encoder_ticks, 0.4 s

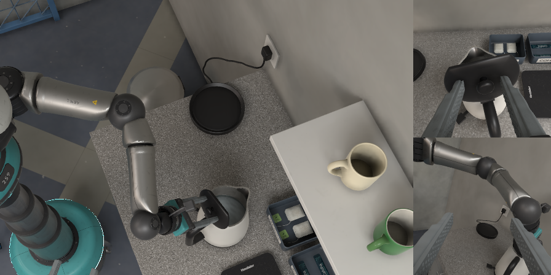R joints 33 47 -4 100 -43 88 -67, 353 -139 1355, -12 99 -8, 97 13 22, 80. L joints 93 17 -102 80 -128 99 113, 559 142 1191, 47 56 -68, 76 -65 -1, 50. Torso joints 441. Camera 671 -238 2689, -12 35 -93, 92 38 3
2424,2583,1998,3182,1553,3053,1289,80,3110,2240,884,2962,595,3172,3332,50,441

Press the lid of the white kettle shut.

2425,2584,1998,3182,1554,3053,1289,80,3073,2257,861,2869,557,3096,3301,50,441
